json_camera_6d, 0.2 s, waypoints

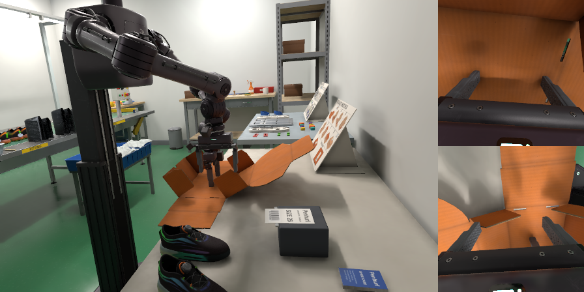R -3 77 994, 8 97 23, -97 3 22, 110. L -17 134 1194, 11 97 23, 21 -24 95, 110. Base. Camera 1224, -7 -97 -23
{"right": {"position": [-0.003, 0.077, 0.994], "rotation": [-0.211, 0.245, -0.946, -0.974, 0.028, 0.224], "gripper": 0.110}, "left": {"position": [-0.017, 0.134, 1.194], "rotation": [-0.973, 0.053, 0.227, 0.207, -0.244, 0.947], "gripper": 0.110}, "base": [0.000, 0.000, 0.000]}

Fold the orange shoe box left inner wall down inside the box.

{"right": {"position": [-0.041, 0.076, 1.002], "rotation": [-0.211, 0.247, -0.946, -0.977, -0.011, 0.215], "gripper": 0.110}, "left": {"position": [-0.016, 0.145, 1.197], "rotation": [-0.971, 0.064, 0.229, 0.207, -0.244, 0.947], "gripper": 0.110}, "base": [0.000, 0.000, 0.000]}
